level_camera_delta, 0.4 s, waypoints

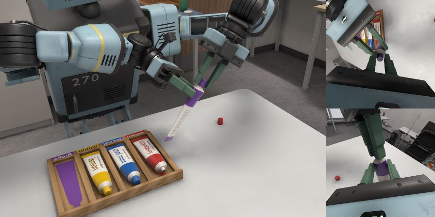R 60 375 696, 71 38 -59, -39 -49 -78, 36. L 86 346 702, -52 82 -24, 84 55 2, 22. Base. Camera 553, -2 51 86, 100 5 0

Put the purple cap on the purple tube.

R500499500500500500494 L500500501545431521510 B500500500
